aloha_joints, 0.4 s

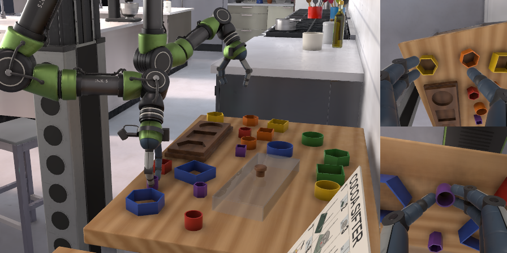R joints -28 -36 123 -38 -97 -76, 227 -219 852, 0 1 -100, -23 97 1, 22, tips 0 -19 144, 12 19 146, -12 20 146. L joints 62 -9 125 40 -102 116, 291 470 970, 0 0 -100, 96 -26 0, 74, tips 0 46 146, 12 -45 147, -12 -45 147. Torso joints 715. Base. Camera 653 -1268 1336, -28 91 -29, 96 30 0
[1.085, -0.162, 2.175, 0.697, -1.772, 2.021, 0.59, 0.000, 0.046, 0.146, 0.012, -0.045, 0.147, -0.012, -0.045, 0.147, -0.486, -0.633, 2.148, -0.671, -1.689, -1.334, 0.17, 0.000, -0.019, 0.144, 0.012, 0.019, 0.146, -0.012, 0.020, 0.146, 0.715, 0.000, 0.000, 0.000]

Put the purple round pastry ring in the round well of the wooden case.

[1.085, -0.162, 2.176, 0.697, -1.771, 2.021, 0.58, 0.000, 0.046, 0.146, 0.012, -0.045, 0.147, -0.012, -0.045, 0.147, -0.489, -0.640, 2.204, -0.675, -1.733, -1.358, 0.04, 0.000, 0.003, 0.135, 0.012, 0.001, 0.139, -0.012, 0.000, 0.138, 0.715, 0.000, 0.000, 0.000]
